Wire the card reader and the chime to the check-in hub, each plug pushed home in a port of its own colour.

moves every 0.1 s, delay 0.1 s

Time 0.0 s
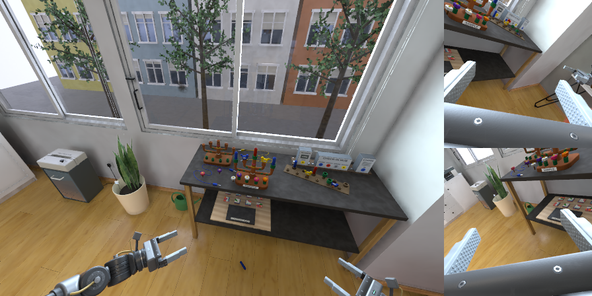C534 R605683322438519576579519559110e636620222 L463672342586510551550461423110e378624262

hold
R495499503499501499500 L502499503500500501500
R487497507497502499493 L506498507499500502493
R475496513493506497500 L511496514498500505500
R466496518489509495491 L515495521497500509484
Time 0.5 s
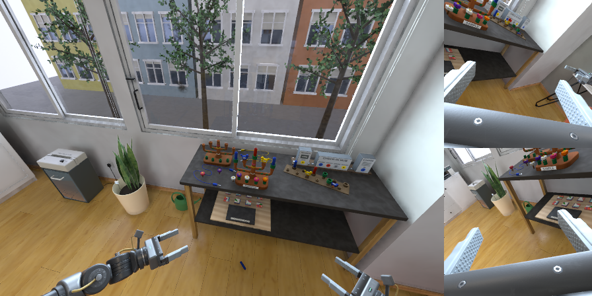C534 R601682324440522577580520557103e636620222 L465672344585512551551461423108e378624263

R462495519486512495500 L517494526497500513500
R463495518485514495492 L518493526497501515492
R464496516485515496500 L519492526497501516500
R466495515485515496492 L519492526497501516492
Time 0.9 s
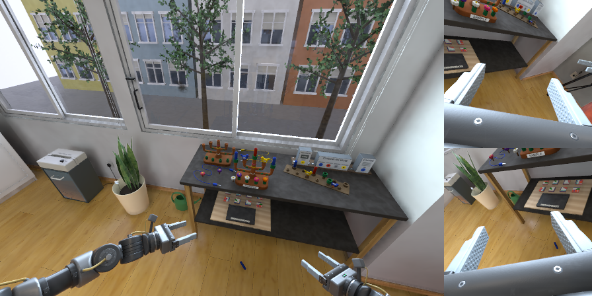C534 R586680331456541580590523538086e634623221 L472669354582530549557468424086e380622272

R467495514485516497500 L519492525497502515500
R466494514485517498492 L519491525498502515492
R464495513485517498500 L519491524498502516500
R465493513485518498492 L518491523498502516492
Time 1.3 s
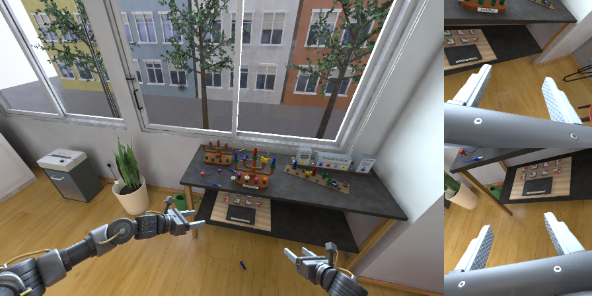C534 R572678337476558577596525511070e625629228 L480666365574548546561478424070e384620286

R465493513486518498500 L517491523497502516500
R464492513487519498491 L517491522496503516491
R463492512487519498500 L516491520496503515500
R462491511488519497492 L515491519496502515492
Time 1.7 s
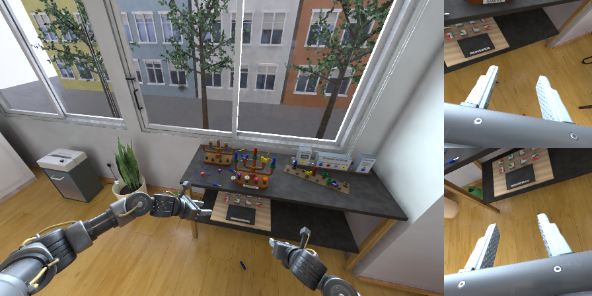C534 R557675342496573568596523482053e609637241 L487662374563565541562489422053e394616303

R462490511489519495500 L514491518495502515500
R462490511490519494493 L514490519495502514493
R461491511491519493500 L514490518494501514500
R459490511492518492500 L514490517494501513500
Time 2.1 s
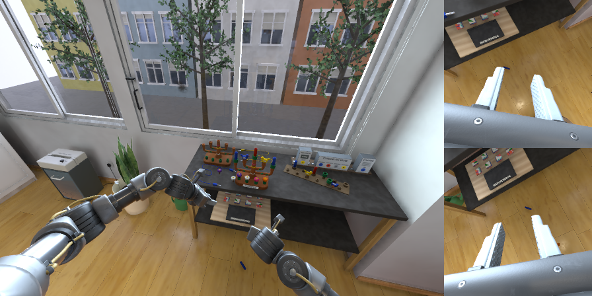C534 R541671347517582555588512454038e591635262 L493659381550579535561496421038e407608318

R463489510494515493500 L512490515495501511500
R471491507496511495500 L508492511497501507500
R482494503498506497500 L505494506498501504500
R492497501 L503497502
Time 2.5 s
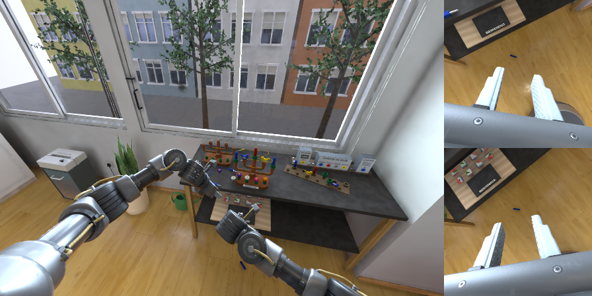C534 R528667351534583544578501437038e572627278 L497655387539587530561500421038e421599328

R499499500 L502499500500500501500
R501500500500500500500
L500500500
hold
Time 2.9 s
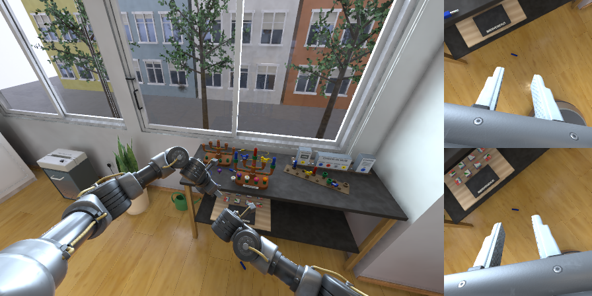C534 R526667351535583543578500437038e568626280 L498655388538588529561500420038e423598330

hold
hold
B501500502
B503500509
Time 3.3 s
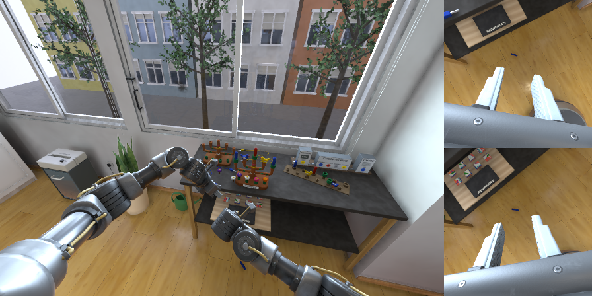C534 R527667351535583543578500437038e569626280 L498655388538588529561500420038e423598330

B505500518
B508500528
R498500501 L498500501 B512500536
B514501544
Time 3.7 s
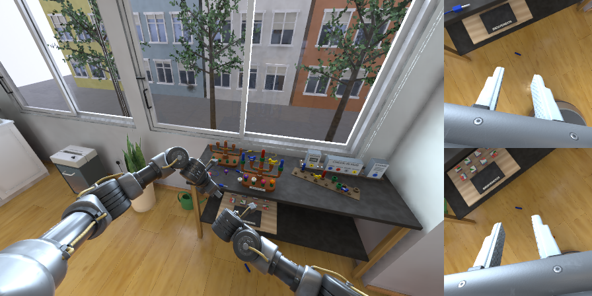C534 R526667351535583543578500437038e569626279 L497655388538588529561500420038e424598330

R498500501 L499500501 B516501552
L499501500 B518501558
L499500499 B521501563
B523501571
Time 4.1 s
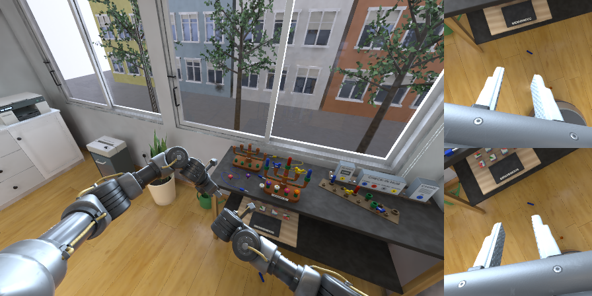C534 R526667351535583543578500437038e569626277 L497655388538588529561500420038e425598330

L499500500 B524502576
B525502580
L498500500 B526502581
B527502584
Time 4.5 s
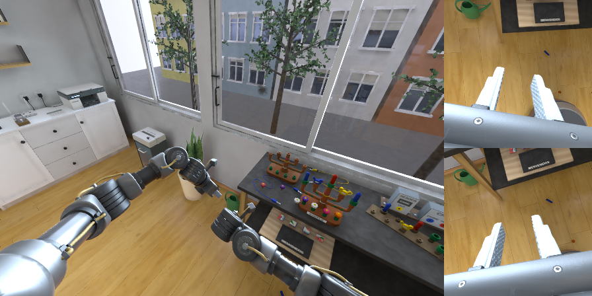C534 R526667351535583543578500437038e569626276 L497655387538588529561500420038e426598330

B527502584
B527502584
B526502584
R499500500 B526502583
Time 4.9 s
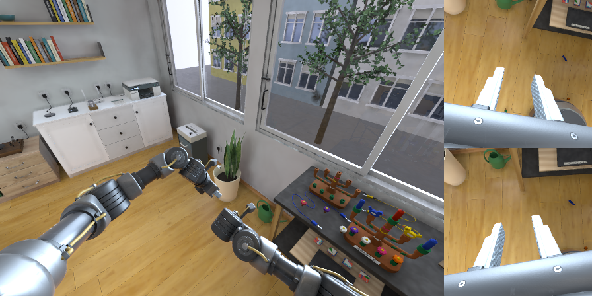C534 R526667351535583543578500437038e569626276 L497655387538588529561500420038e426598330

B525502580
B524502575
B522502570
R501499499 B521502563
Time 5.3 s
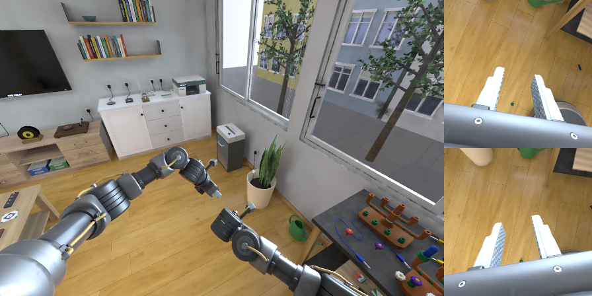C534 R526667351535583543578500437038e569625277 L497655387538588529561500420038e425598330

B518502556
L501499499 B516501551
R501500499 B513501542
L501499499 B511501534
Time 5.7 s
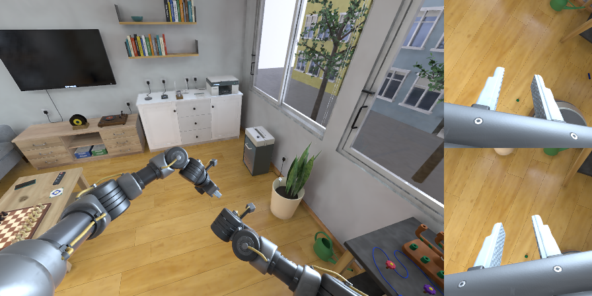C534 R526667351535583543578500437038e569625278 L497655387538588529561500420038e424598330

B509501526
L502499499 B505501517
R502500499 L503499500 B503501508
B508501502
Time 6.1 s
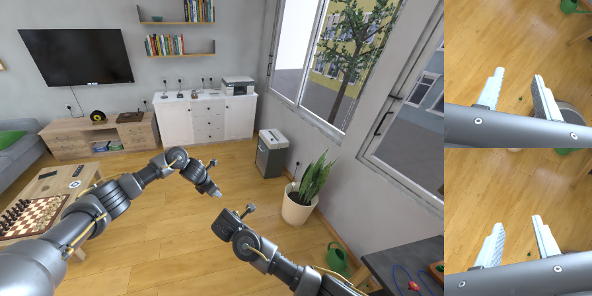C534 R526667351536583543578500437038e568626279 L497655387538588529561500420038e423598329

L501499499 B520501500
B532501499
B537500496
R501503506 B529500494
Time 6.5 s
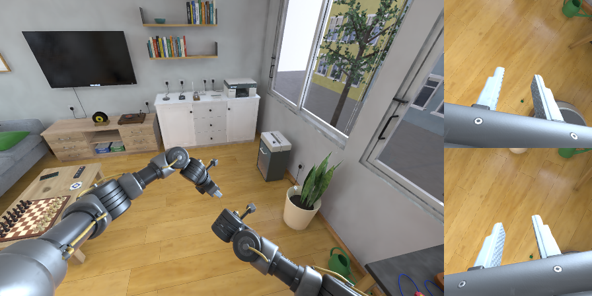C534 R527666352535583544578500437038e568626280 L498654388538587530561501420038e423598330

B514500495
hold
B500500501
B502500503
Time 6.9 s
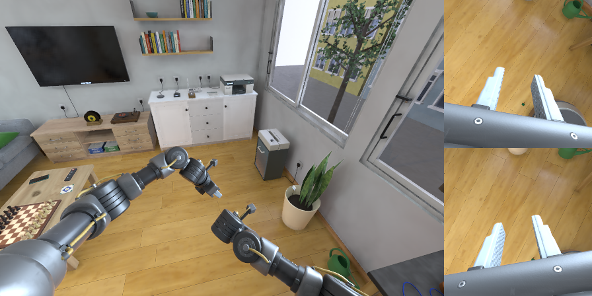C535 R525668347535584542578499437038e567626273 L497656384538588528561500420038e421598323

B503500503
B504500502
B506500501
B508500500
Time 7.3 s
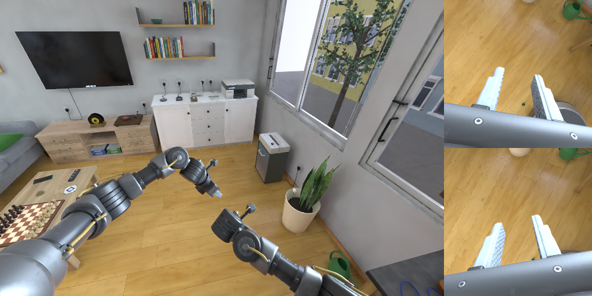C534 R527666352536583544578500437038e569626281 L498654388539587530561500420038e424598331

B508500499
B508500499
B508500499
B509500500
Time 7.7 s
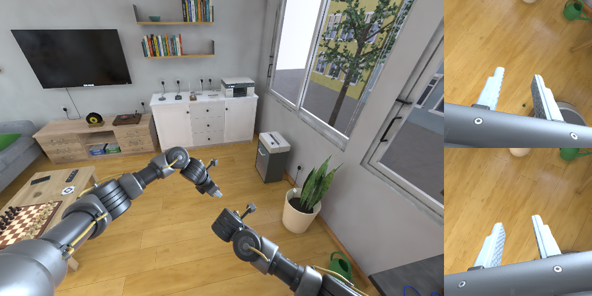C534 R527667351535583543578500437038e568626280 L498654388538588529561500420038e423598330

B510500500
B511500499
B511500499
B511500499
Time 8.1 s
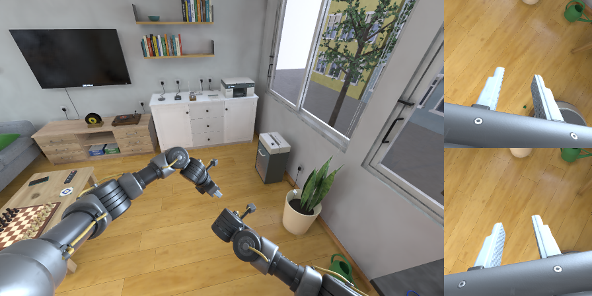C534 R526667351535583543578500437038e568626278 L498655387538588529561500420038e423598328

B511500500
B511500500
B511500500
B511500500
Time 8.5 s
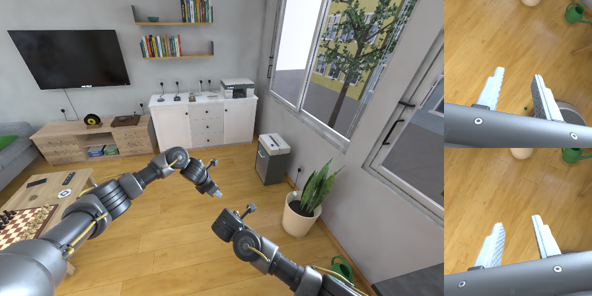C534 R527667351535583543578500437038e568626280 L498655388538588529561500420038e423598329

B511500500
B510500500
B509500500
B509500500
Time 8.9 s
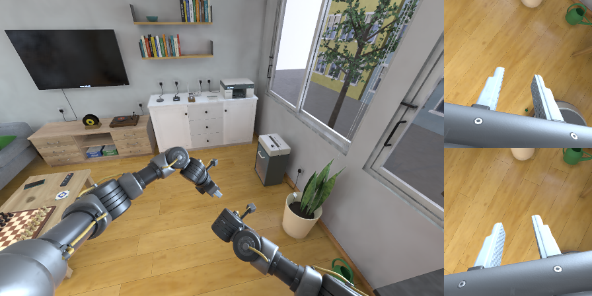C534 R527667351535583543578500437038e568626279 L498655387538588529561500420038e423598329

B508500500
B507500500
B506500500
B506500500
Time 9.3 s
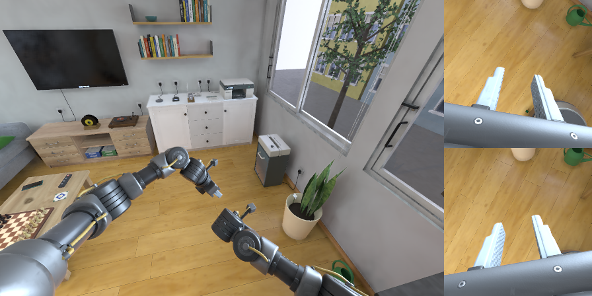C534 R526667351535583543578500437038e568626279 L498655387538588529561500420038e423598329

B505500500
B504500501
hold
B501500501
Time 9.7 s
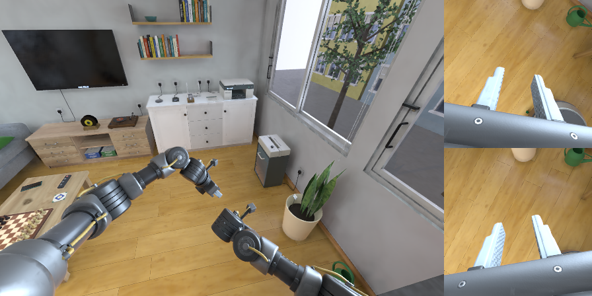C534 R526667351535583543578500437038e568626279 L498655387538588529561500420038e423598329

hold
hold
B501500500
hold
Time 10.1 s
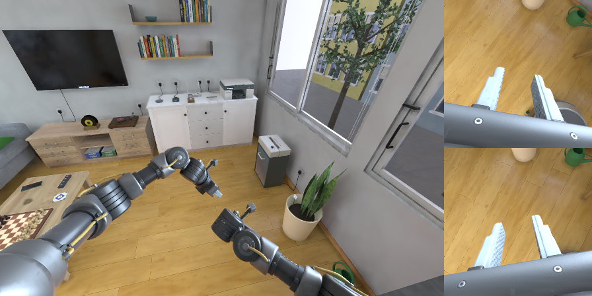C534 R527667351535583543578500437038e568626280 L498655388538588529561500420038e423598330

B502500500
hold
B502500500
B502500500
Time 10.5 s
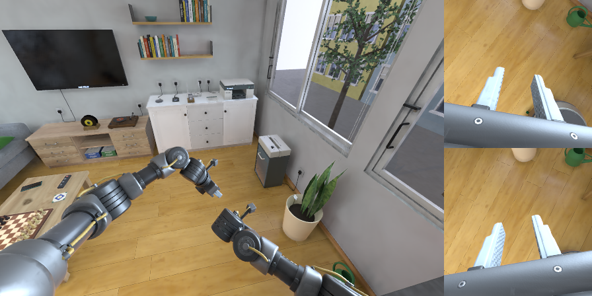C534 R527667351535583543578500437038e568626280 L498655387538588529561500420038e423598329

B503500500
B504500500
B504500500
B504500499
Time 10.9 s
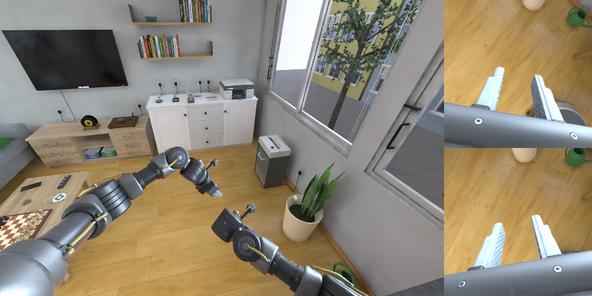C534 R527667351535583543578500437038e568626280 L498655388538588529561500420038e423598330

B504500499
B504500500
B504500500
B505500500
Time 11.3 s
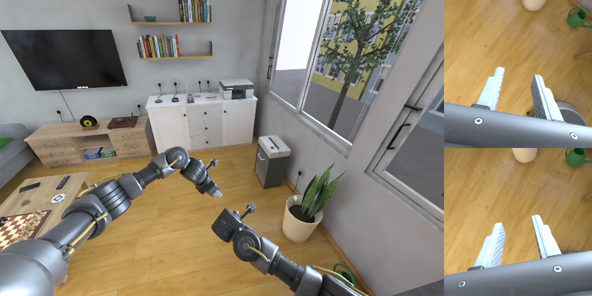C534 R527667351535583543578500437038e568626280 L498655388538588529561500420038e423598330

B505500500
B505500500
B499500500
hold
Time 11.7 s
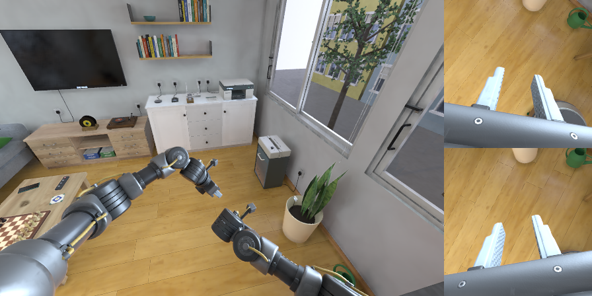C534 R526667351535583543578500437038e568626279 L498655387538588529561500420038e423598329

hold
hold
hold
hold
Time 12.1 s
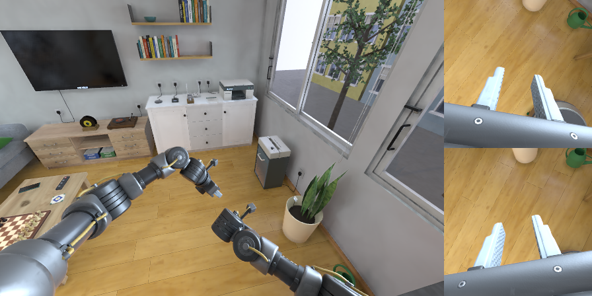C534 R527667351535583543578500437038e569626280 L498655388538588529561500420038e423598330

hold
hold
hold
hold
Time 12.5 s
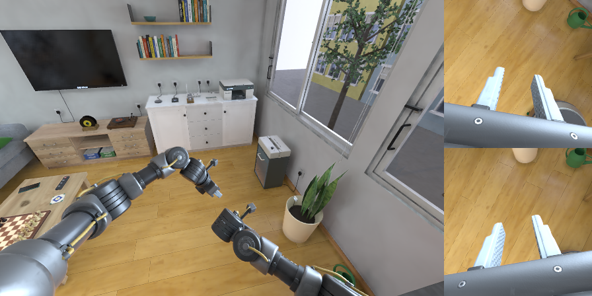C534 R527667351535583543578500437038e568626280 L498655388538588529561500420038e423598330

hold
hold
hold
hold
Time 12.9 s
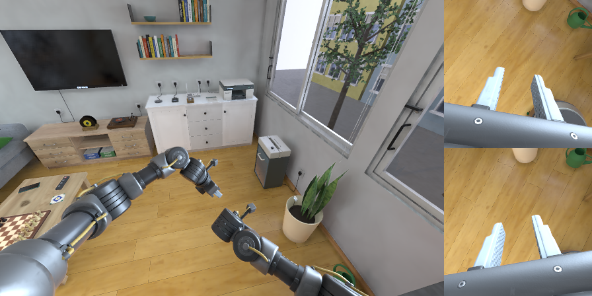C534 R527667351535583543578500437038e568626280 L498655387538588529561500420038e423598329

hold
hold
B498500500
B496500500
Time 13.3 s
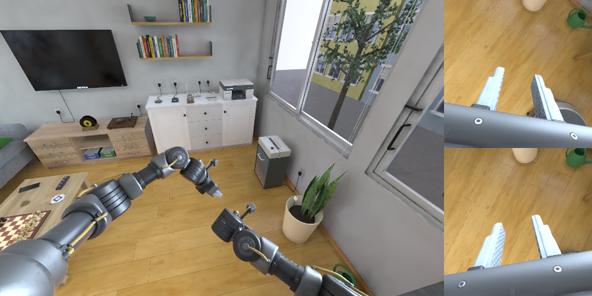C534 R527667351535583543578500437038e568626280 L498655387538588529561500420038e423598330

B494500500
hold
hold
B491500500
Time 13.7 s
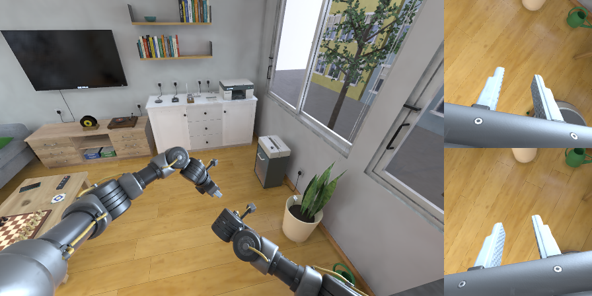C534 R527667351535583543578500437038e569626281 L498654388538588529561500420038e423598330

B475500500
B464500500
B465500501
B478500501
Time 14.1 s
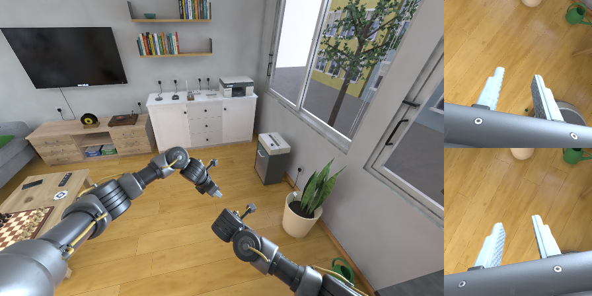C535 R526668349535583543578499437038e568625278 L497656386538588529560500420038e423598328

hold
hold
hold
hold
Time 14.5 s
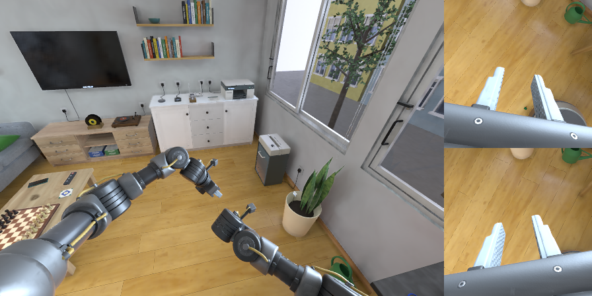C534 R527667351535583543578500437038e568626280 L498655388538588530561500420038e423598330

hold
hold
hold
hold
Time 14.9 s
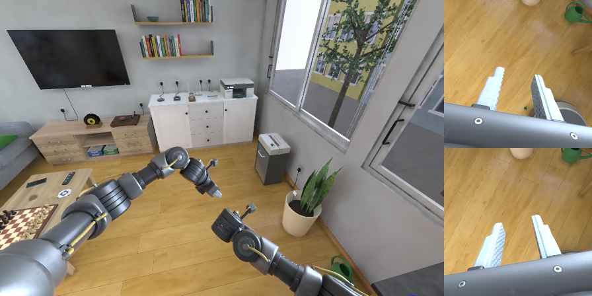C534 R527666351535583543578500437038e569626281 L498654388538587530561500420038e423598331

hold
hold
hold
B499500495
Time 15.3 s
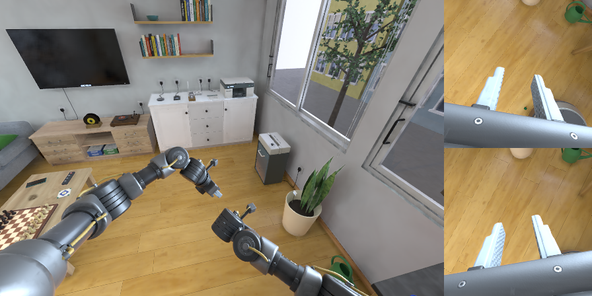C535 R526667350535583543578500437038e568626278 L498655387538588529561500420038e423598328

B499500487
B500500476
R502501501 L502501502 B500500467
L503501502 B500500459
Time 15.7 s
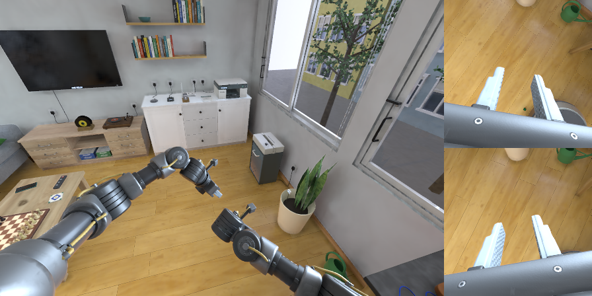C534 R527667351536583543578500437038e568626281 L498654388539587529561500420038e422598329

B500500451
R501499498 B500500443
L501499498 B500500436
B500500431
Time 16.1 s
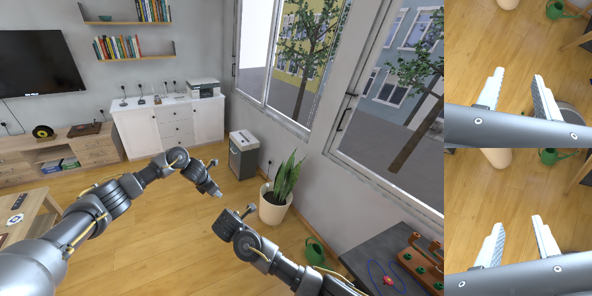C534 R527667351535583543578500437038e567626281 L498655387538588529560500420038e421598328

B500500426
L501501501 B500500422
B500500418
R501499499 L501499499 B500500416
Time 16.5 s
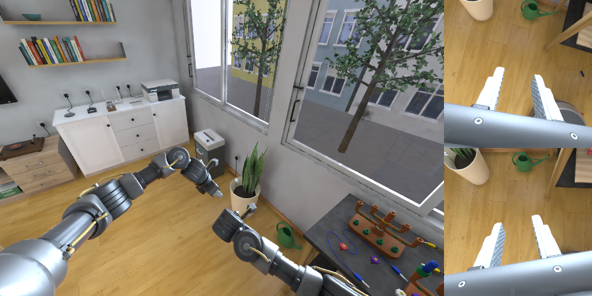C534 R527667351535583543578500437038e567626281 L498655387538588529561500420038e420598327

B500500417
B500500415
B500500417
B500500420
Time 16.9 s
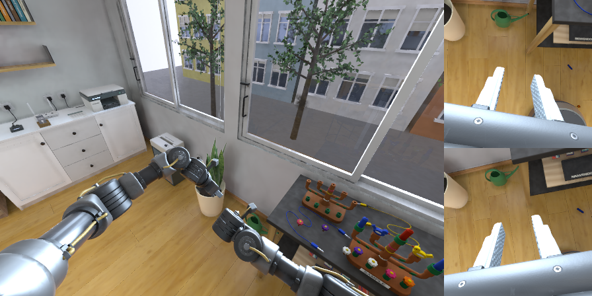C534 R527667351535583543578500437038e567626282 L498655387538588529561500420038e420598327

B500500422
L500499499 B500500426
B500500432
B500500439
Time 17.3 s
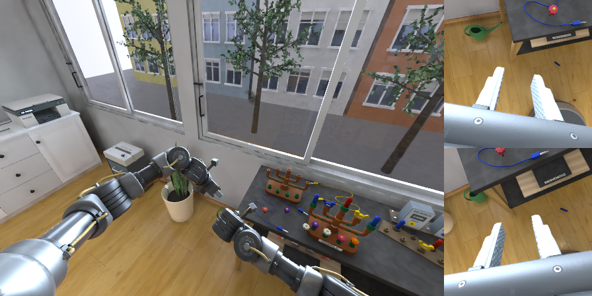C534 R527667351535583543578500437038e567626281 L498655387538588529561500420038e421598328

B500500446
L498500500 B500500453
R498500500 B500500461
B500500470
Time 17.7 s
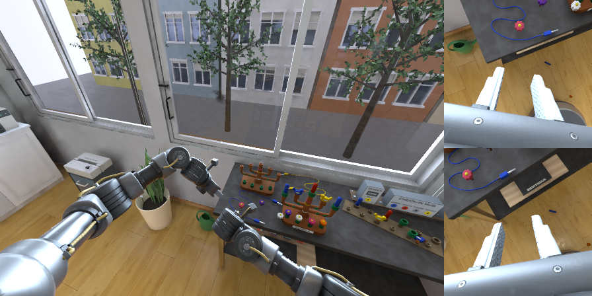C534 R527667351535583543578500437038e568626281 L498655388538588529561500420038e422598329

L499499499 B500500479
B500500488
R498499500 L497500500
hold
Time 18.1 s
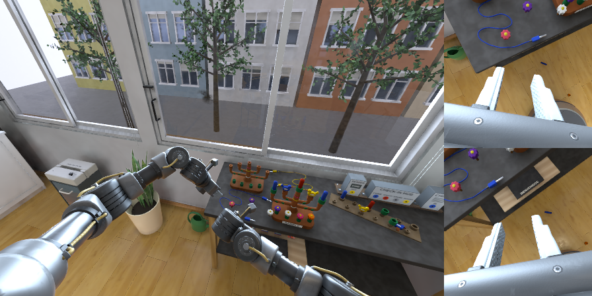C534 R527667351535583543578500437038e568626280 L498655387538588529561500420038e423598330

L499500500
hold
hold
hold
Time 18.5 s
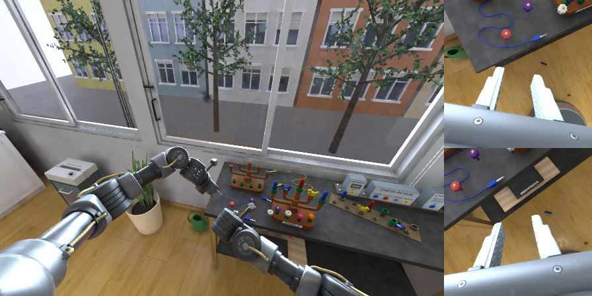C534 R526667351535583543578500437038e569626280 L498655387538588529561500420038e423598330

hold
hold
R497503493500503501500 L501500496500503500500
R493507485501506502500 L502500491500506500500
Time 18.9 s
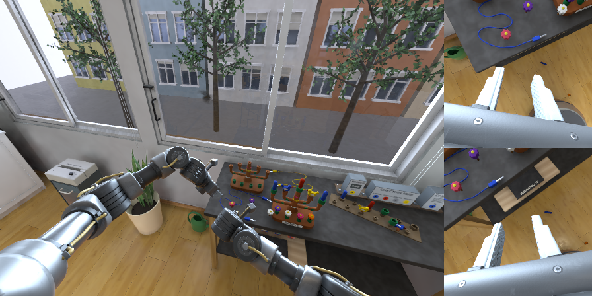C534 R526667351535583543577500437038e568626280 L498655387538588529560500420038e423598330

R488512474502510503500 L503499485500510500500
R485516466502514504500 L505499480500513500500
R483519461502517505500 L506499476500517500500
R481520459503518506500 L506500472500519500500
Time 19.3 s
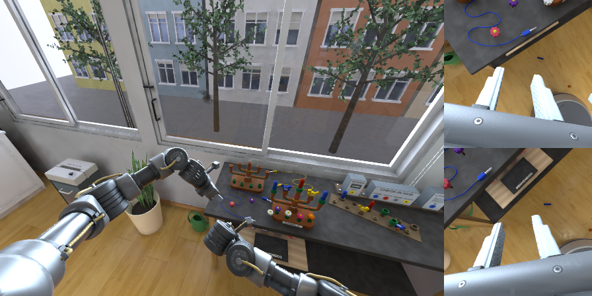C534 R521672340538584539566505425038e567627278 L499654381542588523547500412038e421598329

R481519459503517506500 L506499472500519500500
R481520458502517506500 L507499472500520500500
R482520459502517506500 L506499474499518500500e496492503
R483519462502517505500 L505499477499516500500e496490504
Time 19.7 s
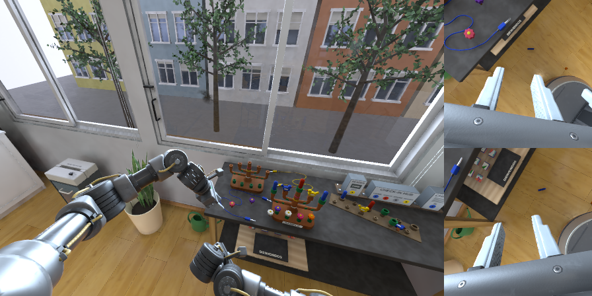C534 R514680323540586533545513412038e562631273 L502654370547588511522501402038e420598329

R486514470502513504500 L504499483500512500500e497492503
R490510479501509503500 L502500488500509500500e498495502
R496505490 L501500494
R499502497
